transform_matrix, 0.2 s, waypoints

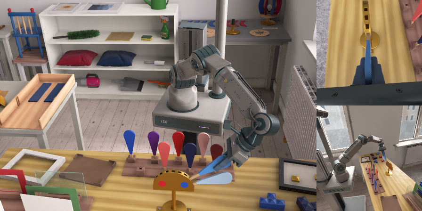R 603 263 226, 13 -61 -78, -98 -20 -1, 7. Base. Camera 1543 387 1025, -81 -28 -51, -31 95 -4
matrix: 0.148 -0.981 0.128 0.603 -0.764 -0.195 -0.615 0.263 0.628 -0.007 -0.778 0.226; gripper: 0.007
base: 0.000 0.000 0.000

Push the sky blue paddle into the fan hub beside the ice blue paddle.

matrix: 0.148 -0.981 0.128 0.607 -0.764 -0.195 -0.614 0.247 0.628 -0.007 -0.779 0.214; gripper: 0.000
base: 0.000 0.000 -0.001
